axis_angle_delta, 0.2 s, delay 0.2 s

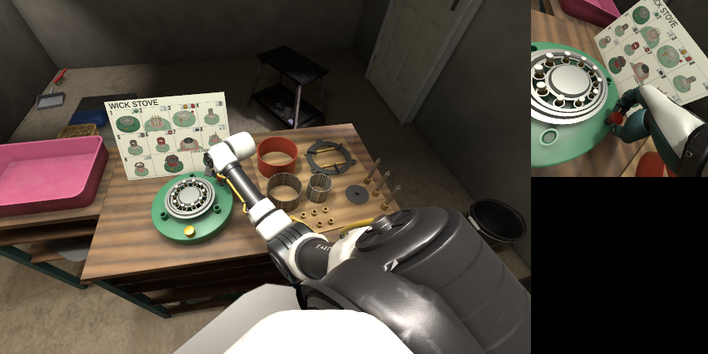R 565 -257 108, 0 0 -100, 98 19 0, 21, tips 15 28 124, 24 64 125, 6 65 125, -10 42 56, -22 41 51. Base. Head -39 52. Camera 51 -51 775, 48 -39 -79, -62 -78 0

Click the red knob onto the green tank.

position: -0.1 -0.1 -1.0; rotation: 0.92 0.40 0.00 1.4; gripper: 0.6; thumb: 0.1 1.2 -0.3; index: -0.1 -0.5 -0.1; middle: 0.0 -0.4 -0.1; ring: 0.0 0.0 0.0; little: 0.0 0.0 0.0
base: 0.0 0.0 0.0
head: 0.1 0.0
